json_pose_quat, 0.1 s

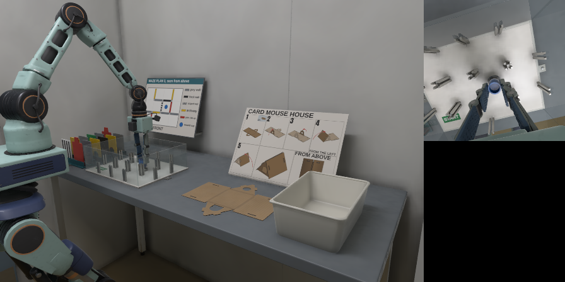R 437 -69 64, -1 0 -100, 0 -100 0, 31. Base. Camera -366 -1081 427, 77 60 -23, 61 -79 -2
{"arm": {"position": [0.437, -0.069, 0.064], "rotation": [0.001, 1.000, 0.001, -0.003], "gripper": 0.031}, "base": [0.000, 0.000, 0.000]}

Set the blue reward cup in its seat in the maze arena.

{"arm": {"position": [0.437, -0.069, 0.053], "rotation": [0.001, 1.000, 0.001, -0.002], "gripper": 0.017}}
